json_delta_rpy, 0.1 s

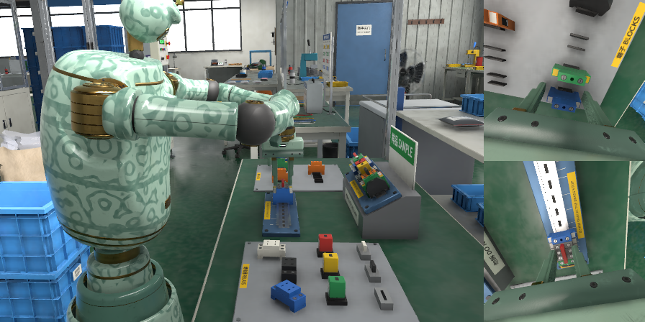R 474 60 68, 0 0 -100, -100 1 0, 29. L 475 432 21, 0 0 -100, -100 1 0, 70. Base. Camera 445 -1066 427, -7 96 -26, 100 7 -3

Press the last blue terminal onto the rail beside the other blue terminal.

{"left": {"position": {"x": -0.4, "y": 0.3, "z": 0.1}}}
